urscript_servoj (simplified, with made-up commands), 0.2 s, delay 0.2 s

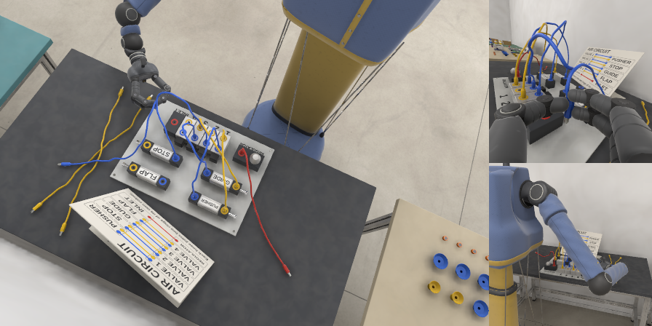R joints -20 45 9 98 -49 33 104, 582 -402 134, 55 83 -14, 84 -53 12, 0, tips 0 -14 158, 15 5 161, -15 12 160. Torso joints 921. Base. Camera 951 110 1251, -32 -10 -94, -56 82 10
servoj([-0.3547, 0.7776, 0.1564, 1.7105, -0.8531, 0.5802, 1.8108])
rq_move(255)
set_thumb([0.000, -0.014, 0.158])
set_index([0.015, 0.005, 0.161])
set_middle([-0.015, 0.012, 0.160])
set_torso([0.921])
set_base([0.000, 0.000, 0.0000])

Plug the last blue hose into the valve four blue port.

servoj([-0.1788, 0.7906, -0.0397, 1.6152, -0.9980, 0.7027, 1.8283])
set_thumb([0.000, 0.001, 0.148])
set_index([0.015, -0.011, 0.150])
set_middle([-0.015, -0.002, 0.152])
set_base([0.000, 0.000, -0.0004])
